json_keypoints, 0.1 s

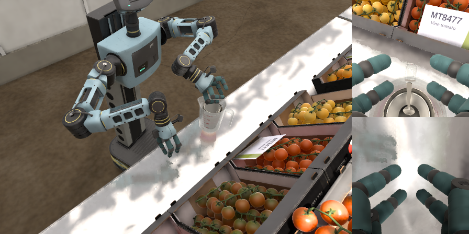R 484 -330 77, 34 -15 -93, 89 -26 37, 19, tips 19 -19 131, 19 17 132, -19 16 131, -19 -13 131. L 570 -56 203, 87 16 -47, 18 -98 0, 39, tips 19 28 112, 19 -28 112, -19 -28 112, -19 28 112. Camera 809 -788 907, -37 56 -75, 84 55 0
{"right": {"points": [443.4, -312.4, 188.5, 467.1, -324.8, 69.9, 501.9, -334.9, 84.3], "thumb": [18.8, -18.5, 131.4], "index": [18.6, 16.6, 132.2], "middle": [-18.6, 15.6, 131.4], "ring": [-18.6, -12.7, 131.2]}, "left": {"points": [465.8, -74.3, 259.2, 575.5, -84.8, 203.2, 565.0, -26.3, 203.1], "thumb": [18.6, 27.8, 112.5], "index": [18.6, -27.8, 112.1], "middle": [-18.6, -27.8, 112.2], "ring": [-18.6, 27.7, 112.0]}}

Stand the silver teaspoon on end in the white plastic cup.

{"right": {"points": [443.4, -312.4, 188.5, 467.1, -324.9, 69.9, 501.8, -335.1, 84.3], "thumb": [18.8, -18.2, 131.3], "index": [18.6, 16.3, 132.2], "middle": [-18.6, 15.3, 131.8]}, "left": {"points": [451.7, -82.2, 299.7, 549.9, -94.6, 225.6, 539.3, -36.0, 225.6], "thumb": [18.6, 28.4, 112.8], "index": [18.6, -27.5, 112.3], "middle": [-18.6, -27.9, 112.8], "ring": [-18.6, 28.7, 112.9]}}
